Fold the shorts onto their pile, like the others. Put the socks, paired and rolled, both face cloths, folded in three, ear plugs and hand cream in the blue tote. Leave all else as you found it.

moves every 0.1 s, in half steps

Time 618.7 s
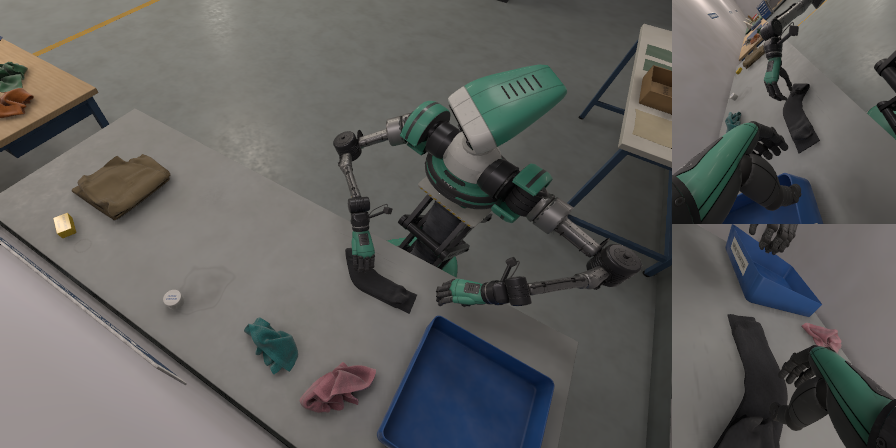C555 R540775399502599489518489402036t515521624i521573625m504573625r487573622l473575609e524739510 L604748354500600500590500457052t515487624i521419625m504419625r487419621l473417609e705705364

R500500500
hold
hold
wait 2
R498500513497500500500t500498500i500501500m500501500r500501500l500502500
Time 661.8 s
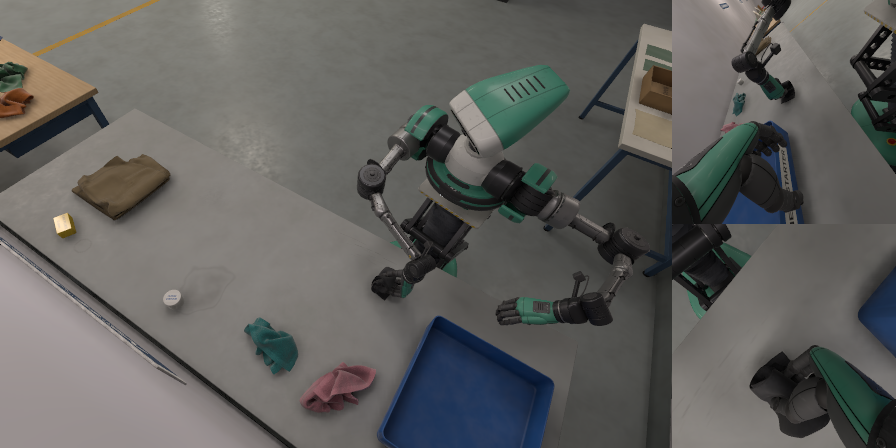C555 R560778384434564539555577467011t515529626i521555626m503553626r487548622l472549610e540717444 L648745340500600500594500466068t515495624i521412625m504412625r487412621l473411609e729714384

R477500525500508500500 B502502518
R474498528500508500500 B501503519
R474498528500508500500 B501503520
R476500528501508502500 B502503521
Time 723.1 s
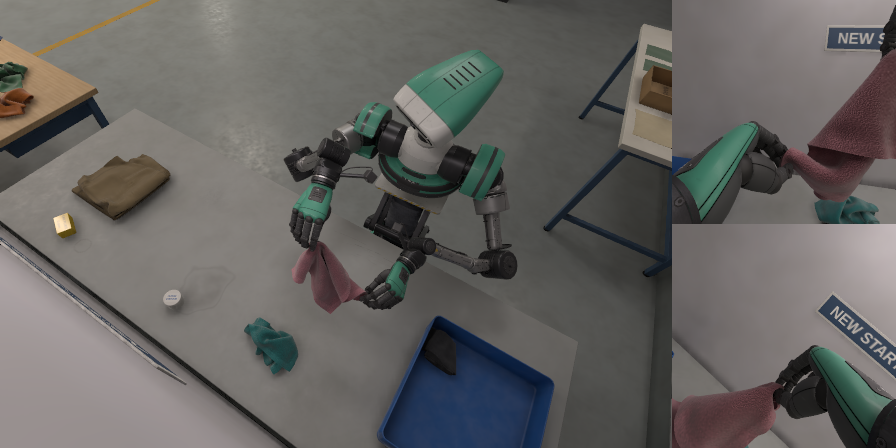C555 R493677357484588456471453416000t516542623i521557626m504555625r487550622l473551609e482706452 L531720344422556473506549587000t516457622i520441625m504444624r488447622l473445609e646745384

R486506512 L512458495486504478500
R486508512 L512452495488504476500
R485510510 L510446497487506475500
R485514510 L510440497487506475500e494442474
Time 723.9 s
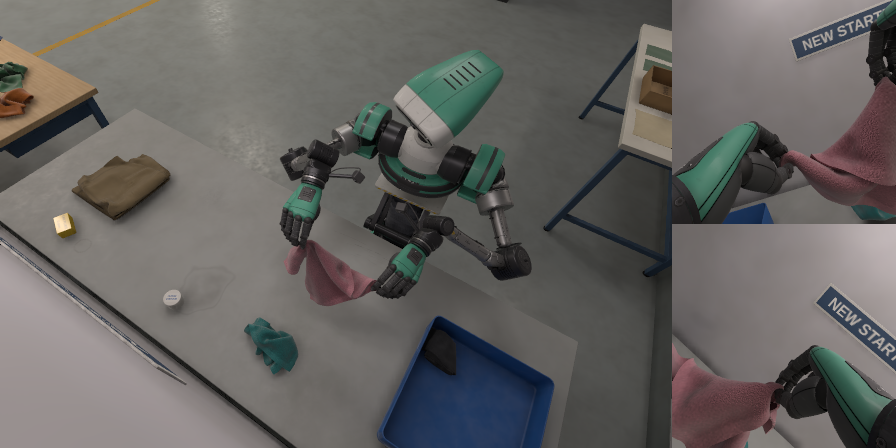C555 R487683361484588456471453416000t516542623i521557626m504555625r487550622l473551609e478712458 L536698342444575465533559574000t517457622i520441625m504444624r488447622l473445609e643724374

R486518512 L509438498488504476500
R489518509 L509442498488506479500
R489516509 L506444498489506481500
R491514508 L506450498490504482500
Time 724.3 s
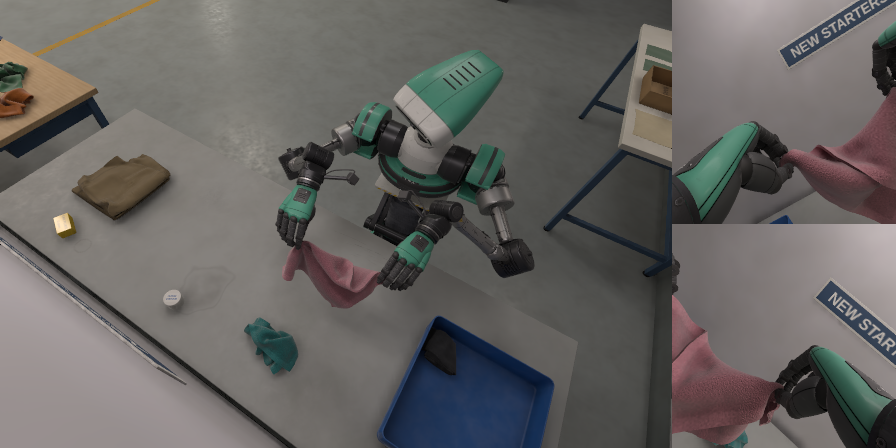C555 R484687364484588456471453416000t516542623i521557626m504555625r487550622l473551609e476715461 L538685341456580460546559567000t517457622i520441625m504444624r488447622l473445609e639713372

R492512506 L504456499491502486500
R494510505 L504466499494502490500
R495508504 L503474500495502491500e499474498
L503486500
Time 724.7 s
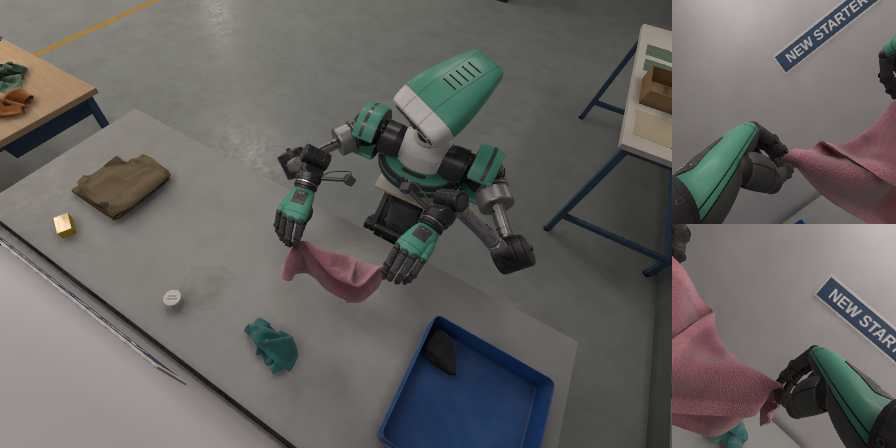C555 R483689365484588456471453416000t516542623i521557626m504555625r487550622l473551609e475717463 L539678341462582457552557563000t517457622i520441625m504444624r488447622l473445609e636707372

hold
hold
hold
hold
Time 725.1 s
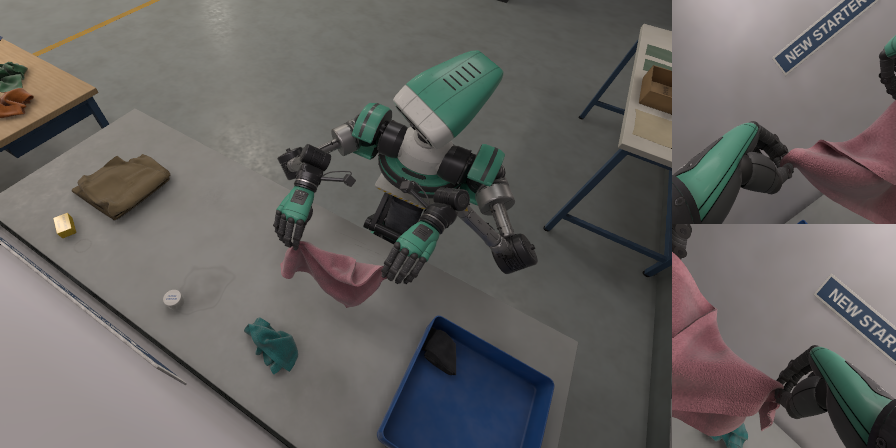C555 R483690365484588456471453416000t516542623i521557626m504555625r487550622l473551609e475717463 L539677341463582456553558563000t517457622i520441625m504444624r488447622l473445609e637706372

hold
hold
hold
hold
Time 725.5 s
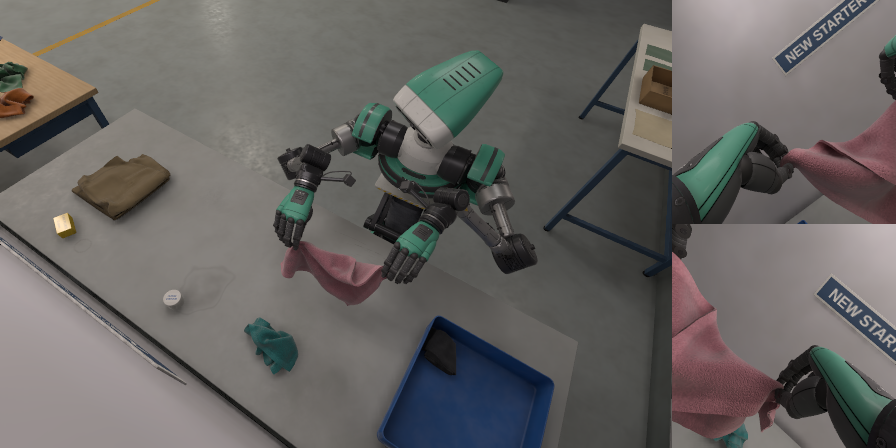C555 R483690365484588456471453416000t516542623i521557626m504555625r487550622l473551609e475717463 L539677341462582456553558563000t517457622i520441625m504444624r488447622l473445609e637706372

R501496502t500506498i500492497m500499499r500503500l499503500
Rt500497500i500499498m500503500r500507500l499508500
R498496501t499493502i500501500m500504501r500510500l500509500
R498496501t499490502i500505500m500507501r500510500
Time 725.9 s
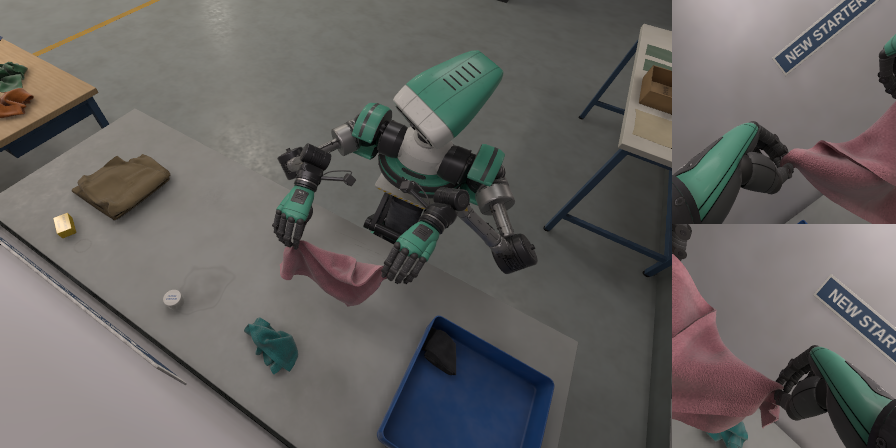C555 R483689365484588456471453416004t515538623i521558625m504557625r487556622l472558609e475716463 L539677341462582456553558563000t517457622i520441625m504444624r488447622l473445609e637706372

R498496501t500492502m500504501r500506500l500505500
R498496501t500493500i500506499m500506500r500506500l500507500
Rt500496500
Ri500502500
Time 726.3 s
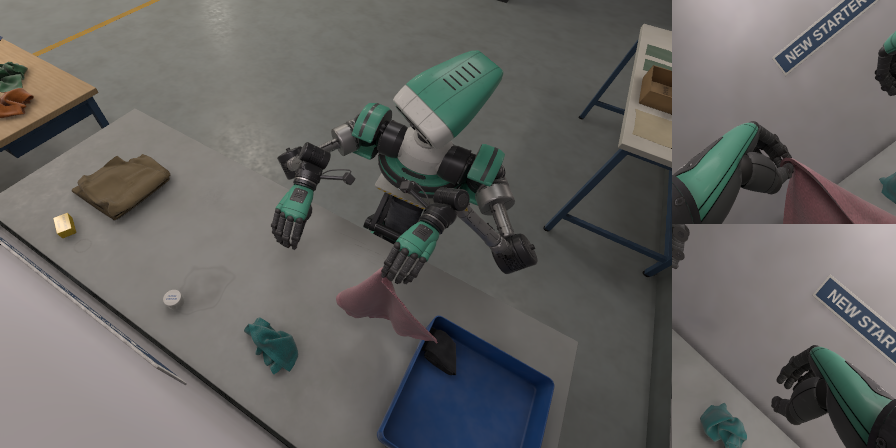C555 R483688365484588456471453416020t515529625i521564625m504564625r487564622l472566609e475716463 L539677341463582456553558563000t517457622i520441625m504444624r488447622l473445609e637706372

Ri500502501m500502500r500502500l500502500
R501502504497500497500t500498500m500502500r500502500l500502500
R499506508496502495500i500502500r500502500l500502500
R498514513495502491500t500497500i500503500m500503500r500503500l500503500e491514521
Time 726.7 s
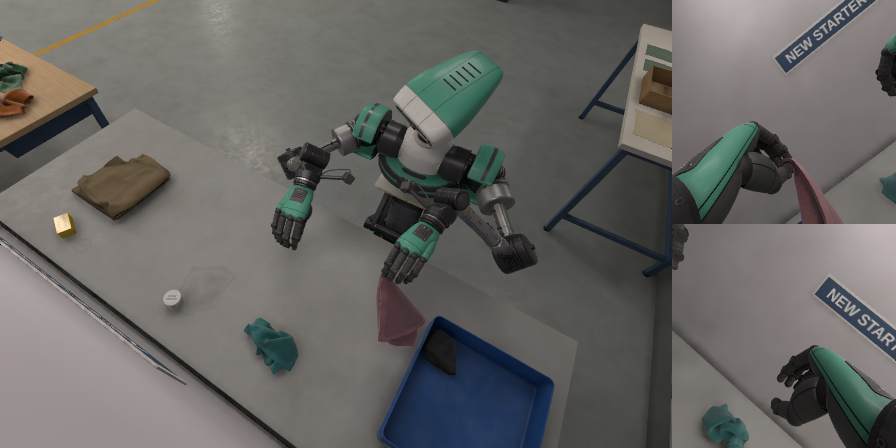C555 R483689366486588455470453417024t515527625i521566626m504566625r487567622l473569609e475717464 L539677341462582456553558563000t517457622i520441625m504444624r488447622l473445609e637706372

R499518517491504486500t500499500i500502500m500501500r500501500l500502500e490520529
R501524520489506483500t500497500i500503500m500503500r500503500l500503500
R502526524486506480500t500498500i500501500m500501500r500502500
R503532526485506479500t500496500i500504500m500504500r500504500l500504500
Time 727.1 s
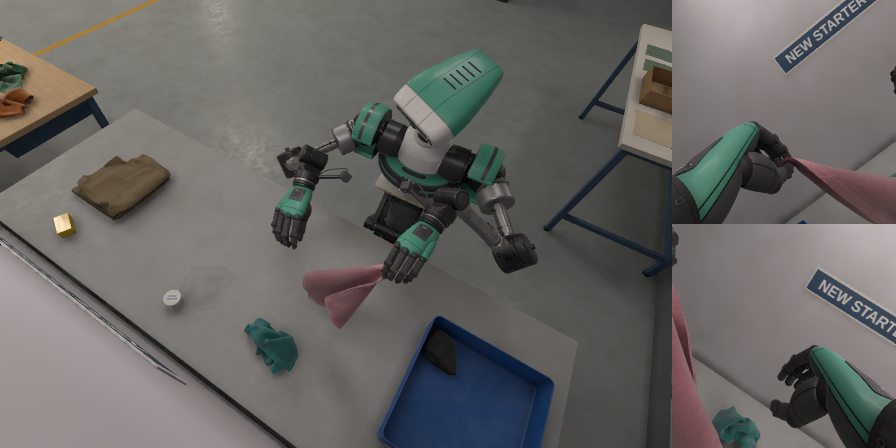C555 R483694370494585448461450423029t515525625i521569626m504569625r487570622l473572609e473724471 L539677341462582456553558563000t517457622i520441625m504444624r488447622l473445609e637706372

R502536527485508476500t500498500i500501500m500501500r500501500l500501500
R502538527484508474500t500496500i500504500m500504500r500504500l500504500
R505538527482508473500t500498500i500501500m500501500r500501500l500501500
R505538527482508473500t501495500i500504500m500505500r500504500l500504500
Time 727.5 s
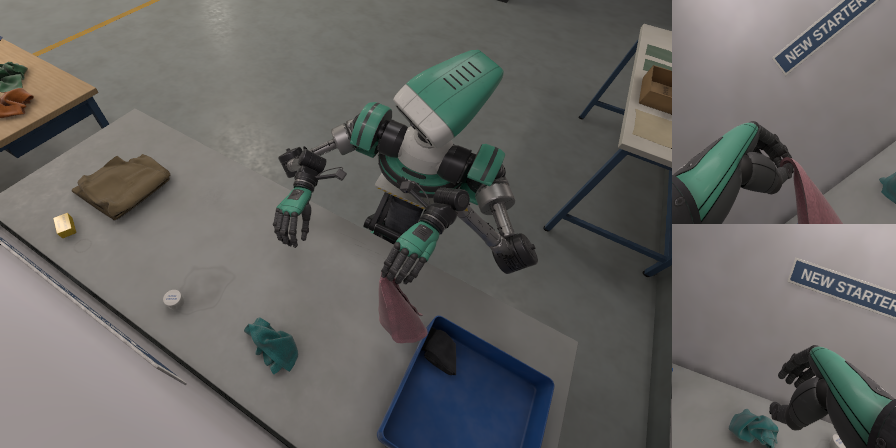C555 R484702375506578437448449432036t514521625i521573626m504573625r487573622l473575609e473734482 L539677341462582456553558563000t517457622i520441625m504444624r488447622l473445609e637706372

R506538526484508474500t501498500i500501500m500501500r500501500l500501500
R507536523485508476500t500495500i500505500m500505500r500505500l500504500
R505536519485508476500t500497500m500503500
R507536515485508476500l500503500
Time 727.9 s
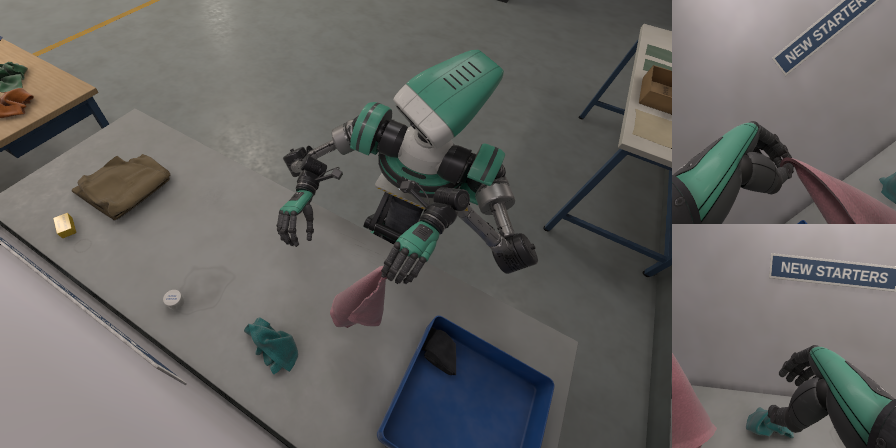C555 R486709380515567428435452442045t515517625i521577626m504577626r487578622l473579610e476744492 L539677341462582456553558563000t517457622i520441625m504444624r488447622l473445609e637706372

R510536512484508474500i500500499r500500499
R516536510482508476500
R522538508481508474500e541552523
R525540505481510471500e550556518
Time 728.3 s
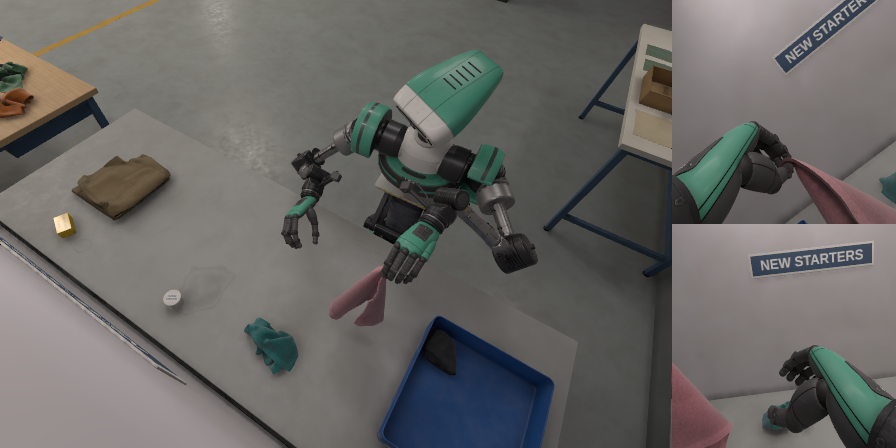C555 R490717382522553418423458452046t515516625i521577625m504578626r487578621l473580610e484755498 L539677341462582456553558563000t517457622i520441625m504444624r488447622l473445609e637706372

R528542502481510471500r500500501l500499500
R531542500481510471500i500500501
R533542499481510471500
R533542499480510470500
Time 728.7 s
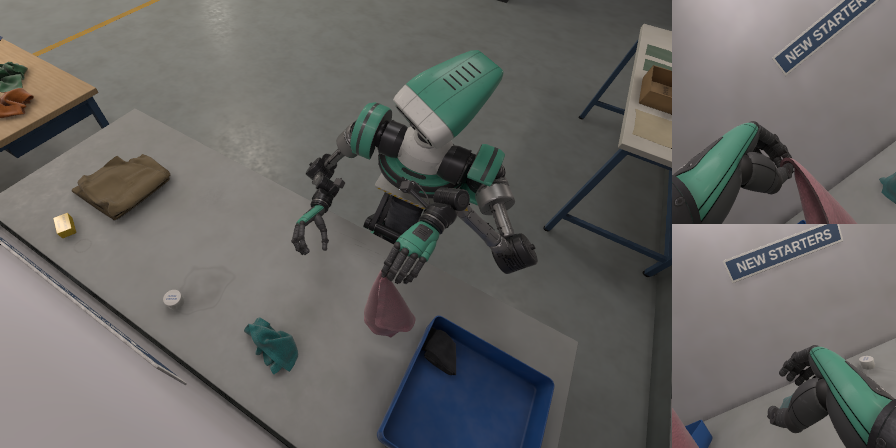C555 R496725382525536410412470463046t515516625i521577626m504578626r487578622l473579610e499768501 L539677341463582456553558563000t517457622i520441625m504444624r488447622l473445609e637706372

R534540497481508471500t500501500m500499500
R536540496481508471500
R533538496481510474500
R533534496483508477500e583520511
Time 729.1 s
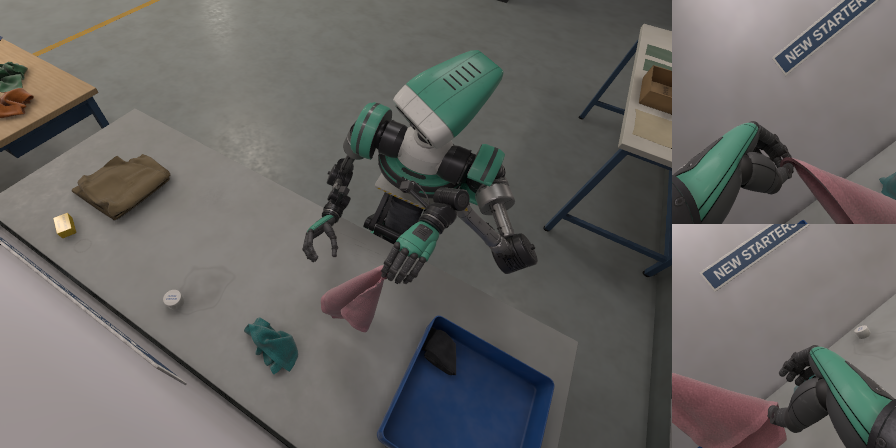C555 R504733381525517405405485473045t515517625i521577626m504577626r487578622l473579610e521777503 L539677341463582456553558563000t517457622i520441625m504444624r488447622l473445609e637706372

R530530495485508479500i500499500r500499500e558510514
R526528494486506480500e546506511
R522524495489506483500e541504508
R519520495491504486500e534502506
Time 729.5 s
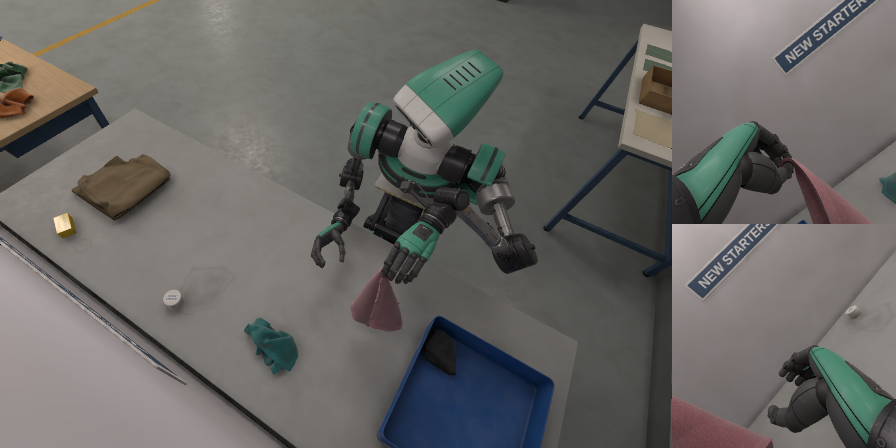C555 R510738380521504402402496478045t515517625i521576626m504577626r487577622l473579610e532779506 L539677341463582456553558563000t517457622i520441625m504444624r488447622l473445609e637706372

R516514497494502490500e527502504
R509508498498502494500e514502501
R503502500e503500500
Re498500501
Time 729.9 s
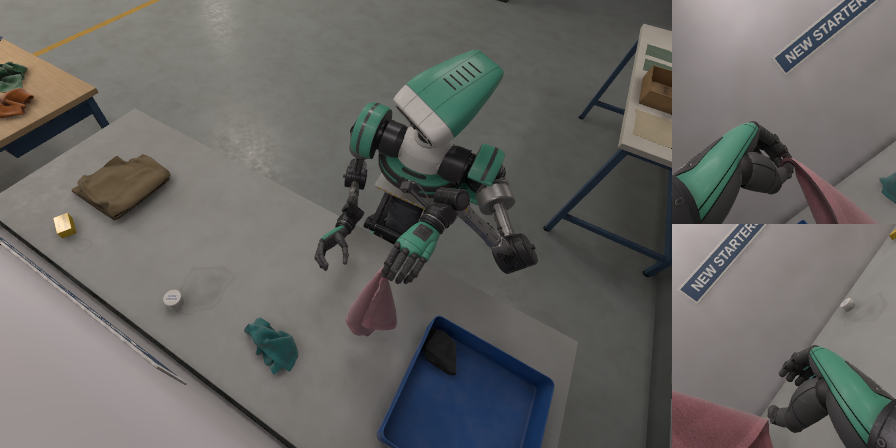C555 R512740380520500402402500480045t515517625i521576626m504577626r487577622l473579610e536779506 L539677341462582456553558563000t517457622i520441625m504444624r488447622l473445609e637706372

hold
hold
hold
hold
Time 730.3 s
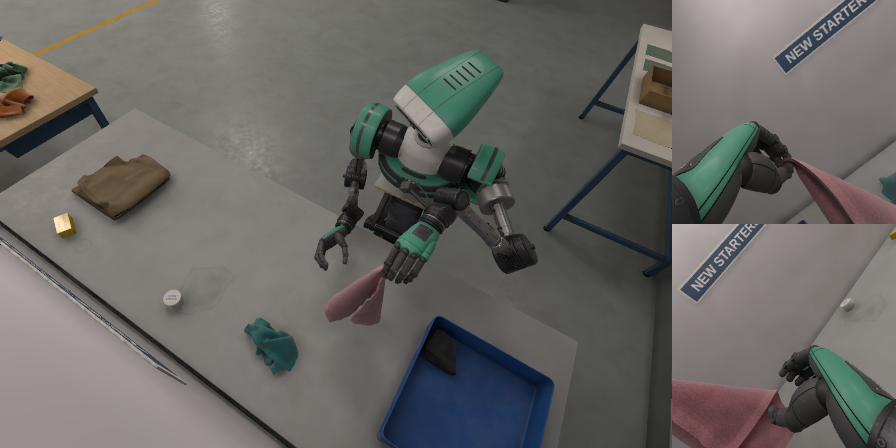C555 R512740380520500402402500480045t515517625i521576626m504577626r487577622l473579610e535779506 L539677341463582456553558563000t517457622i520441625m504444624r488447622l473445609e637706372

hold
hold
hold
hold
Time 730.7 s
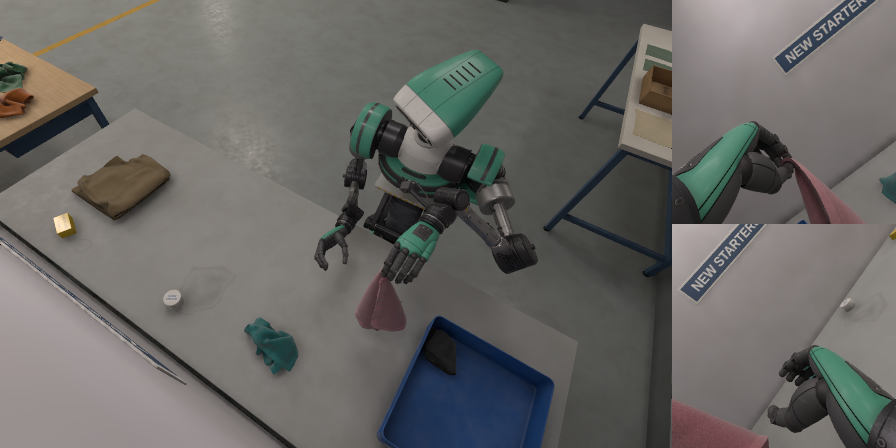C555 R512740380520500402402500480045t515517625i521576626m504577626r487577622l473579610e535779506 L539677341462582456553558563000t517457622i520441625m504444624r488447622l473445609e637706372

hold
hold
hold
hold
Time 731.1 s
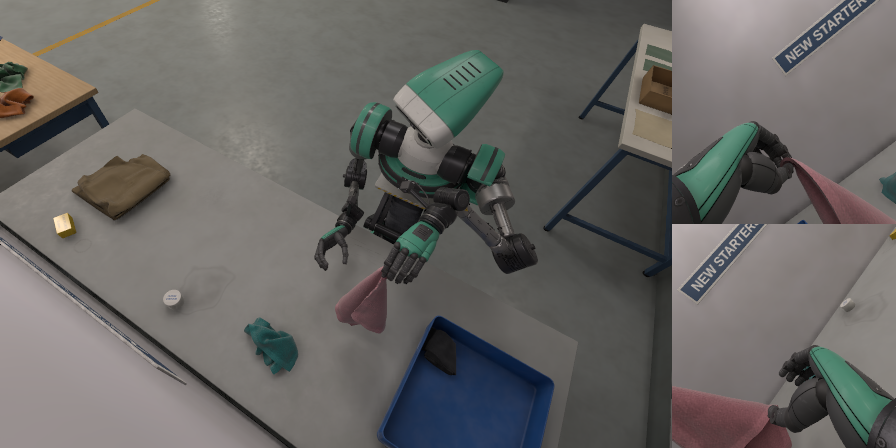C555 R512740380520500402402500480045t515517625i521576626m504577626r487577622l473579610e535779506 L539677341462582456553558563000t517457622i520441625m504444624r488447622l473445609e637706372

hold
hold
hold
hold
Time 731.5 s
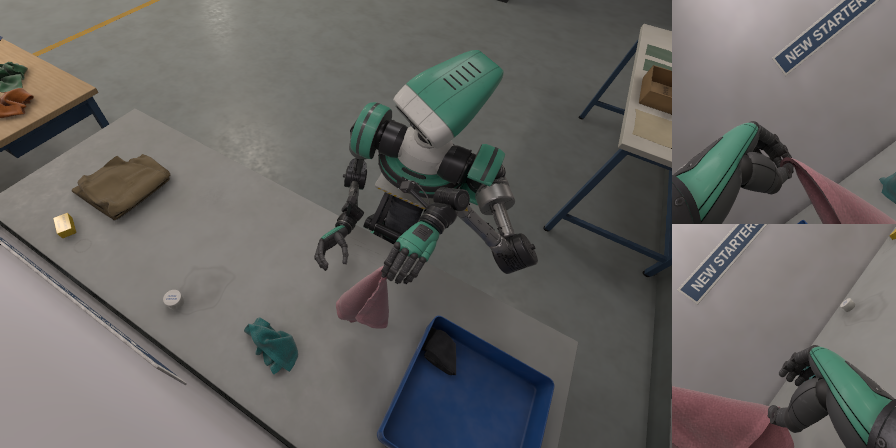C555 R512740380520500402402500480045t515517625i521576626m504577626r487577622l473579610e535779506 L539677341462582456553558563000t517457622i520441625m504444624r488447622l473445609e637706372

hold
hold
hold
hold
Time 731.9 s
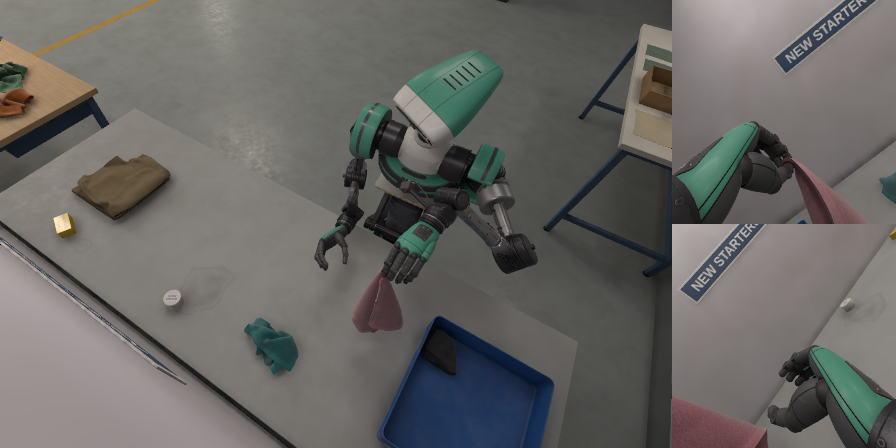C555 R512740380520500402402500480045t515517625i521576626m504577626r487577622l473579610e535779506 L539677341462582456553558563000t517457622i520441625m504444624r488447622l473445609e637706372

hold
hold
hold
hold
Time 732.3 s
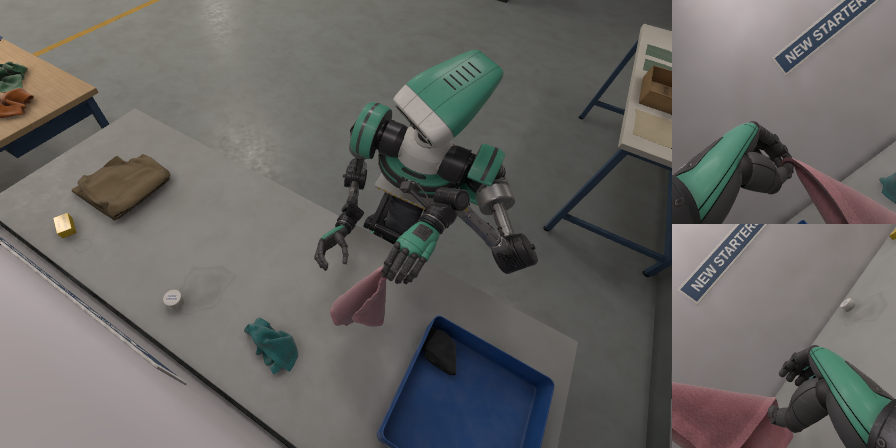C555 R512740380520500402402500480045t515517625i521576626m504577626r487577622l473579610e535779506 L539677341462582456553558563000t517457622i520441625m504444624r488447622l473445609e637706372

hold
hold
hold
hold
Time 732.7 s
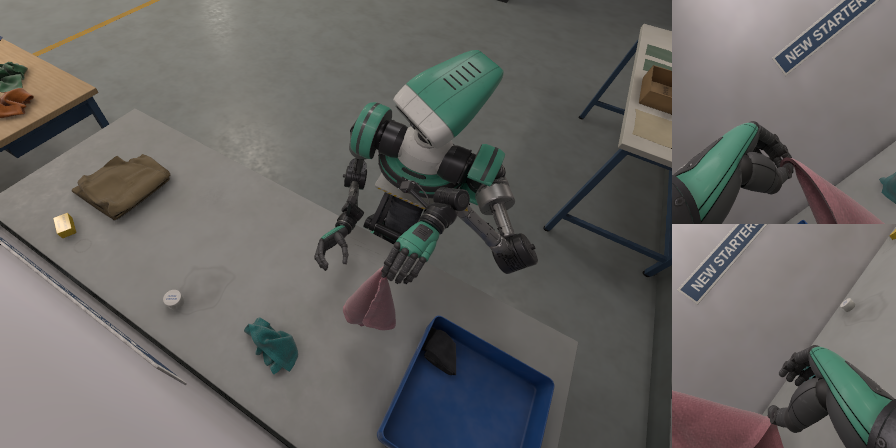C555 R512740380520500402402500480045t515517625i521576626m504577626r487577622l473579610e535779506 L539677341462582456553558563000t517457622i520441625m504444624r488447622l473445609e637706372

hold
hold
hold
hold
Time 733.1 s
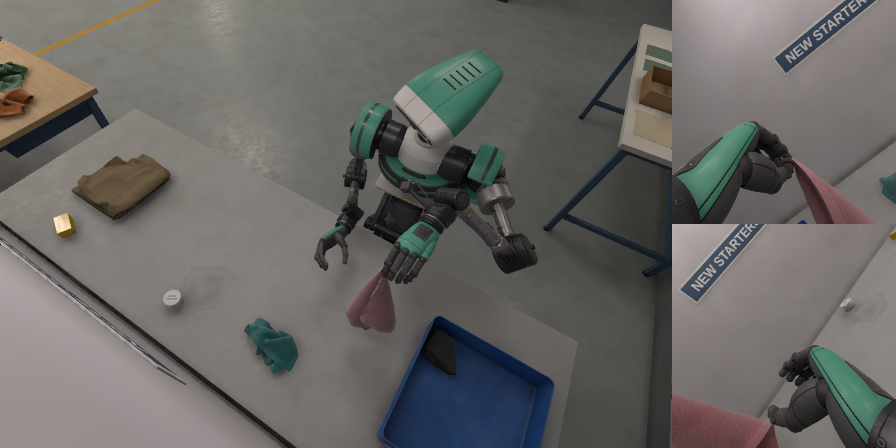C555 R512740380520500402402500480045t515517625i521576626m504577626r487577622l473579610e535779506 L539677341462582456553558563000t517457622i520441625m504444624r488447622l473445609e637706372

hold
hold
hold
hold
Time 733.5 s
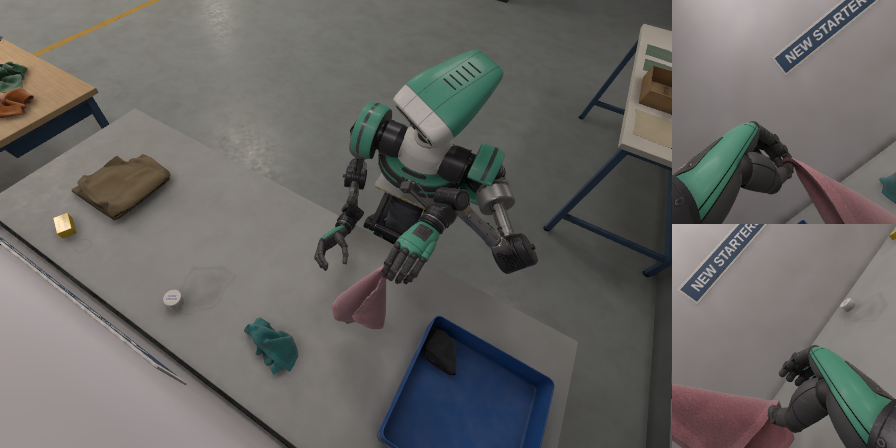C555 R512740380520500402402500480045t515517625i521576626m504577626r487577622l473579610e535779506 L539677341462582456553558563000t517457622i520441625m504444624r488447622l473445609e637706372

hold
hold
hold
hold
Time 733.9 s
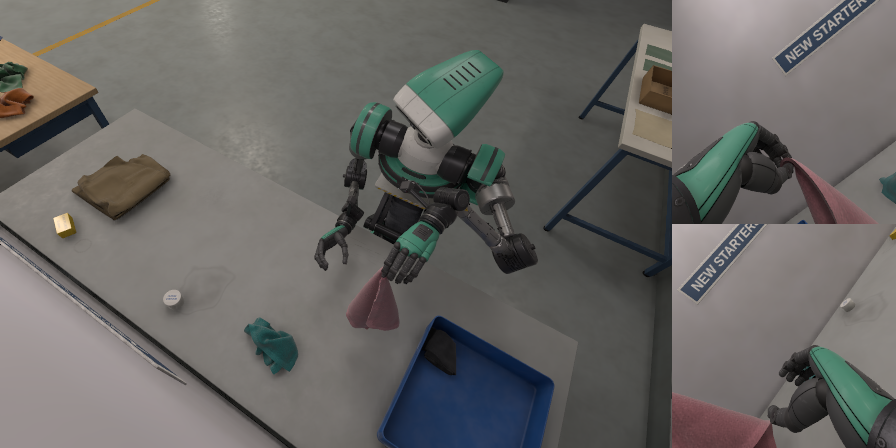C555 R512740380520500402402500480045t515517625i521576626m504577626r487577622l473579610e535779506 L539677341462582456553558563000t517457622i520441625m504444624r488447622l473445609e637706372

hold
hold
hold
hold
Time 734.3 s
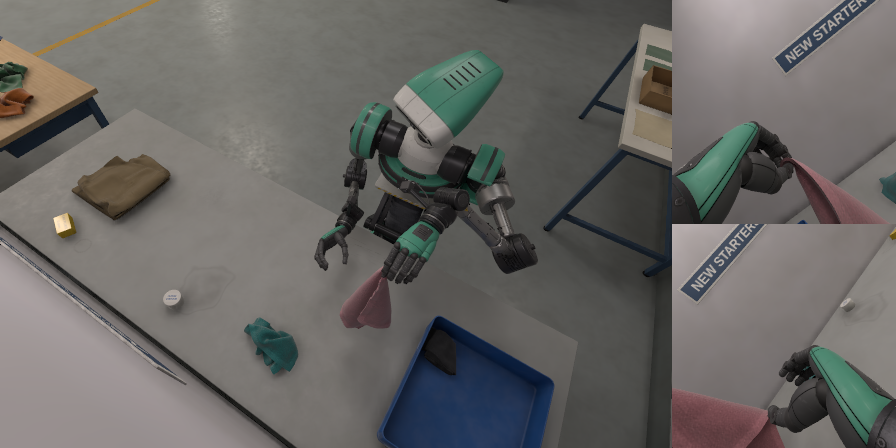C555 R512740380520500402402500480045t515517625i521576626m504577626r487577622l473579610e535779506 L539677341462582456553558563000t517457622i520441625m504444624r488447622l473445609e637706372

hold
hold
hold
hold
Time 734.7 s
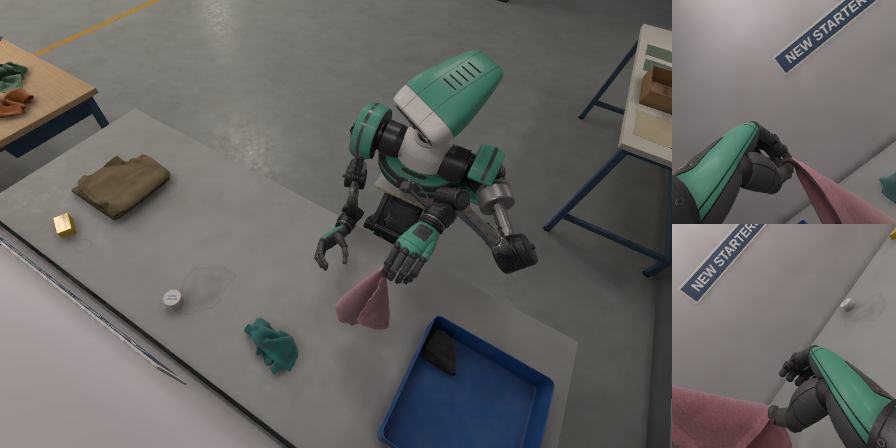C555 R512740380520500402402500480045t515517625i521576626m504577626r487577622l473579610e535779506 L539677341462582456553558563000t517457622i520441625m504444624r488447622l473445609e637706372

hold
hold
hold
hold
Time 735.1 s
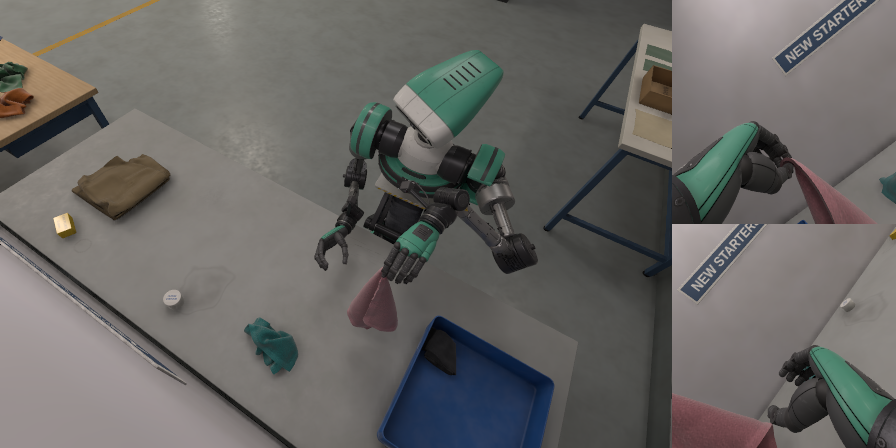C555 R512740380520500402402500480045t515517625i521576626m504577626r487577622l473579610e535779506 L539677341462582456553558563000t517457622i520441625m504444624r488447622l473445609e637706372

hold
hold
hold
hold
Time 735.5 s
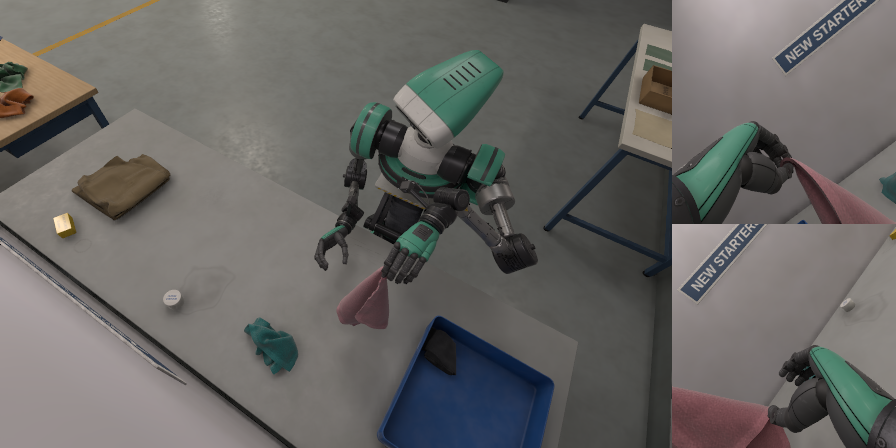C555 R512740380520500402402500480045t515517625i521576626m504577626r487577622l473579610e535779506 L539677341462582456553558563000t517457622i520441625m504444624r488447622l473445609e637706372

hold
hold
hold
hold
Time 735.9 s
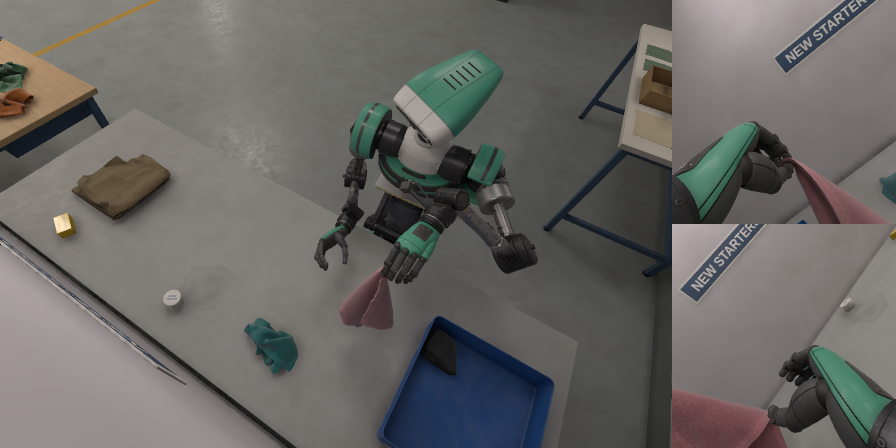C555 R512740380520500402402500480045t515517625i521576626m504577626r487577622l473579610e535779506 L539677341462582456553558563000t517457622i520441625m504444624r488447622l473445609e637706372

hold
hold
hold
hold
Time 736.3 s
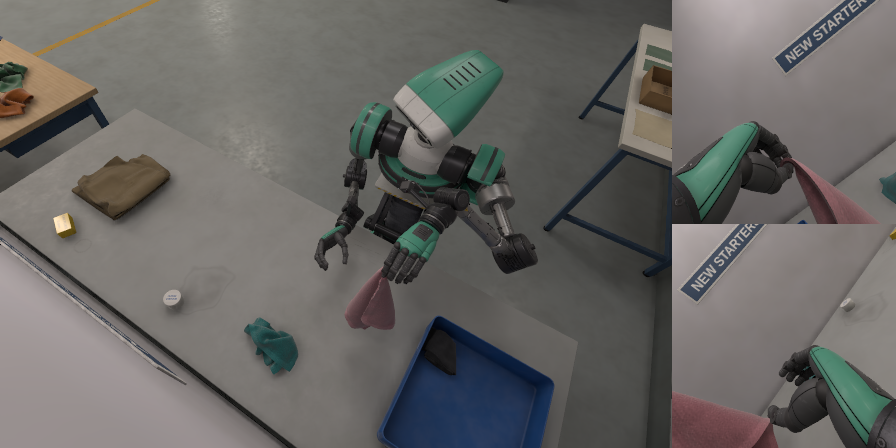C555 R512740380520500402402500480045t515517625i521576626m504577626r487577622l473579610e535779506 L539677341462582456553558563000t517457622i520441625m504444624r488447622l473445609e637706372

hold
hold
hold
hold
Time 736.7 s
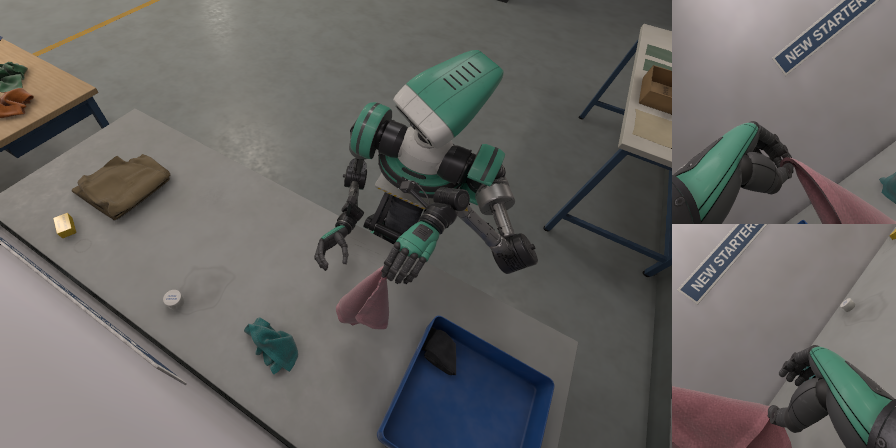C555 R512740380520500402402500480045t515517625i521576626m504577626r487577622l473579610e535779506 L539677341462582456553558563000t517457622i520441625m504444624r488447622l473445609e637706372

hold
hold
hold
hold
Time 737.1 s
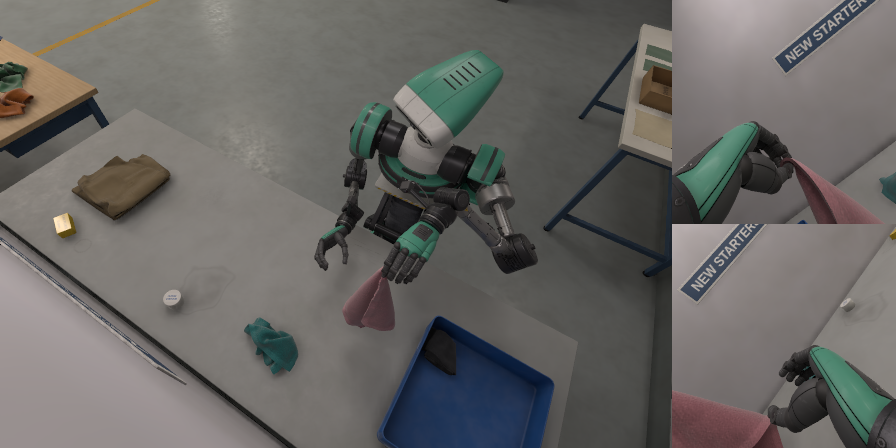C555 R512740380520500402402500480045t515517625i521576626m504577626r487577622l473579610e535779506 L539677341462582456553558563000t517457622i520441625m504444624r488447622l473445609e637706372

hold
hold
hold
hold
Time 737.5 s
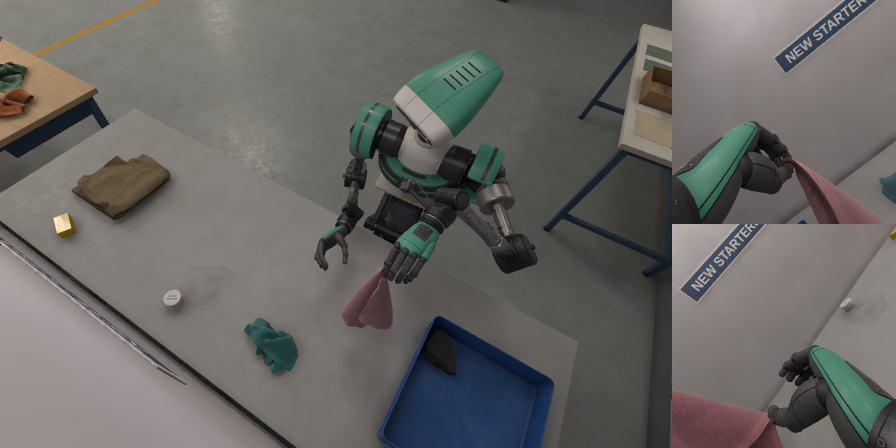C555 R512740380520500402402500480045t515517625i521576626m504577626r487577622l473579610e535779506 L539677341462582456553558563000t517457622i520441625m504444624r488447622l473445609e637706372

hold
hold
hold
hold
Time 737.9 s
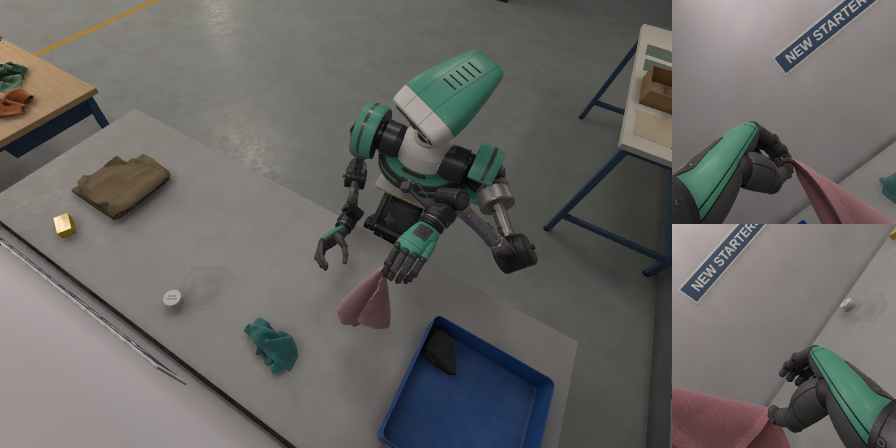C555 R512740380520500402402500480045t515517625i521576626m504577626r487577622l473579610e535779506 L539677341462582456553558563000t517457622i520441625m504444624r488447622l473445609e637706372

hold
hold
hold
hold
